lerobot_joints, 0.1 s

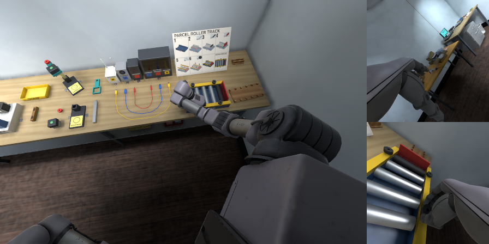R joints 13 19 63 -1 -109 146, 338 -505 79, 0 0 -100, -91 -42 0, 22, tips 15 27 124, 22 63 125, 5 65 125, -12 43 56, -28 40 50. L joints 20 10 80 -54 -109 75, 436 495 297, -26 37 -89, 11 -91 -41, 96, tips 15 12 123, 26 -105 124, 5 -106 125, -16 -106 122, -40 -102 103. Torso joints 636. Base. Head -60 68. Camera 189 -49 924, 19 -32 -93, -87 -50 0
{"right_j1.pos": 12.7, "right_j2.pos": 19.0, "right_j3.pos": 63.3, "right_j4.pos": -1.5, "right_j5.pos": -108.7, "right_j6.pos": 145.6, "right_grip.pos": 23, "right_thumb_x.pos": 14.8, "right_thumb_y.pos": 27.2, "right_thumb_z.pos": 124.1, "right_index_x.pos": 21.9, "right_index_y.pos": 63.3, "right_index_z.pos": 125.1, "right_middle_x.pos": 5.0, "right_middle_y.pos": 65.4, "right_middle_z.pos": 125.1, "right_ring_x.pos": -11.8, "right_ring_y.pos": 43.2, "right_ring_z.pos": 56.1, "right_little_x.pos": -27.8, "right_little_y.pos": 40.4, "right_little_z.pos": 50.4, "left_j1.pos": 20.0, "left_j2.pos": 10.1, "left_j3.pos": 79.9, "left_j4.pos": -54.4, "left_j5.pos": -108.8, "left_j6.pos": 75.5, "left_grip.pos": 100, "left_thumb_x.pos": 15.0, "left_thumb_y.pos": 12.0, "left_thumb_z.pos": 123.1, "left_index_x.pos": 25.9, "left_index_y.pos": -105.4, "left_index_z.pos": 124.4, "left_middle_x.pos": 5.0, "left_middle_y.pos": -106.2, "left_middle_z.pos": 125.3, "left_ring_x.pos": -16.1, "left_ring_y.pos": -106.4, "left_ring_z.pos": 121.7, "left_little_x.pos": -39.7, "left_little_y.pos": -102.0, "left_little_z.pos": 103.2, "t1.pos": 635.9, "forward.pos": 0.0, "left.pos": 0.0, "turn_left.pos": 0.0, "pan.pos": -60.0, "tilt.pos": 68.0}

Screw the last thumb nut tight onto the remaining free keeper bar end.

{"right_j1.pos": 12.2, "right_j2.pos": 18.9, "right_j3.pos": 64.1, "right_j4.pos": -1.9, "right_j5.pos": -108.7, "right_j6.pos": 144.9, "right_grip.pos": 7, "right_thumb_x.pos": 14.8, "right_thumb_y.pos": 32.2, "right_thumb_z.pos": 123.1, "right_index_x.pos": 21.9, "right_index_y.pos": 61.3, "right_index_z.pos": 124.5, "right_middle_x.pos": 5.0, "right_middle_y.pos": 62.9, "right_middle_z.pos": 124.6, "right_ring_x.pos": -11.7, "right_ring_y.pos": 43.3, "right_ring_z.pos": 56.1, "right_little_x.pos": -27.5, "right_little_y.pos": 40.0, "right_little_z.pos": 50.8, "left_j1.pos": 20.0, "left_j2.pos": 10.1, "left_j3.pos": 79.9, "left_j4.pos": -54.4, "left_j5.pos": -108.8, "left_j6.pos": 75.5, "left_grip.pos": 100, "left_thumb_x.pos": 15.0, "left_thumb_y.pos": 11.9, "left_thumb_z.pos": 123.1, "left_index_x.pos": 25.9, "left_index_y.pos": -105.4, "left_index_z.pos": 124.4, "left_middle_x.pos": 5.0, "left_middle_y.pos": -106.2, "left_middle_z.pos": 125.3, "left_ring_x.pos": -16.1, "left_ring_y.pos": -106.4, "left_ring_z.pos": 121.7, "left_little_x.pos": -39.7, "left_little_y.pos": -102.0, "left_little_z.pos": 103.2, "t1.pos": 636.1, "forward.pos": 0.0, "left.pos": 0.0, "turn_left.pos": 0.0, "pan.pos": -60.0, "tilt.pos": 68.0}
